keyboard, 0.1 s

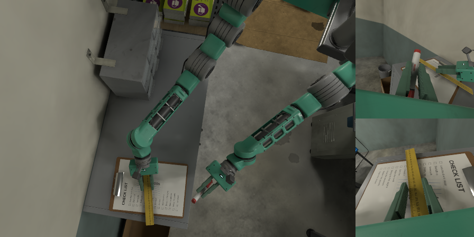R -120 980 -104, 8 56 -82, -100 0 -9, 33. L 86 890 -117, -75 8 -66, -66 0 75, 16. Base. Camera 2102, 1 98 20, 100 -1 0

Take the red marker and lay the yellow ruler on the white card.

R> f1 x6 L> a5 f1 w1 i1 q1 l1 x6
